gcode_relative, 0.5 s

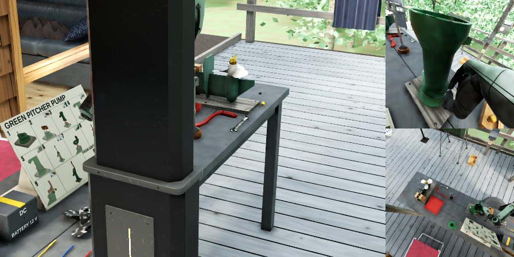R 400 346 876, 33 18 -93, 47 -88 -1, 0, tips 23 41 128, 24 67 131, 8 53 81, -13 49 73. Base. Camera -1212 -683 1761, 82 42 -38, 46 -89 1

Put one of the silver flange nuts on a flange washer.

G91 G1 X-1.1 Y-0.2 Z-10.3 A0.0 B0.0 C0.0 S0.0
